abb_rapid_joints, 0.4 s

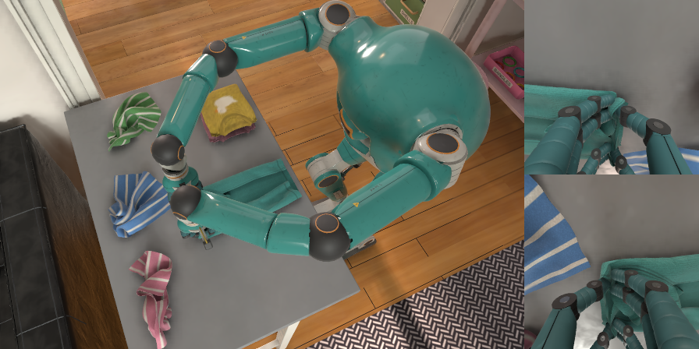R joints 118 35 -73 61 92 -87 -129, 626 -22 719, -5 9 -99, -100 0 5, 0, tips 0 -9 146, 12 7 146, -12 4 146. L joints 124 45 -91 67 -72 78 47, 625 76 720, -6 -10 -99, 100 0 -7, 0, tips 0 9 146, 12 -4 146, -12 -4 147. Torso joints 274. Base. Camera 662 507 1740, -21 -45 -87, -91 41 2
T_ROB_R: MoveAbsJ [117.5,34.8,-73.4,60.5,92.5,-87.0,-128.7], vmax, fine, tool0;
T_ROB_R: g_MoveTo 0.0;
T_ROB_R: Set_thumb [0.0,-9.5,145.8];
T_ROB_R: Set_index [11.5,6.8,145.5];
T_ROB_R: Set_middle [-11.5,4.3,146.3];
T_ROB_L: MoveAbsJ [124.4,44.5,-90.8,66.9,-72.5,77.7,47.2], vmax, fine, tool0;
T_ROB_L: g_MoveTo 0.0;
T_ROB_L: Set_thumb [0.0,8.8,145.6];
T_ROB_L: Set_index [11.5,-4.1,145.8];
T_ROB_L: Set_middle [-11.5,-4.2,146.6];
Set_torso [273.8];
Set_base [0.0,0.0,0.0];

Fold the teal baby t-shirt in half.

T_ROB_R: MoveAbsJ [119.1,37.4,-73.9,65.1,94.1,-87.3,-126.2], vmax, fine, tool0;
T_ROB_R: Set_thumb [0.0,16.3,130.9];
T_ROB_R: Set_index [11.5,-11.2,137.3];
T_ROB_R: Set_middle [-11.5,-14.5,136.3];
T_ROB_L: MoveAbsJ [126.1,47.3,-90.4,72.1,-72.8,77.7,50.0], vmax, fine, tool0;
T_ROB_L: Set_thumb [0.0,-16.7,130.4];
T_ROB_L: Set_index [11.5,14.1,136.5];
T_ROB_L: Set_middle [-11.5,15.6,135.8];
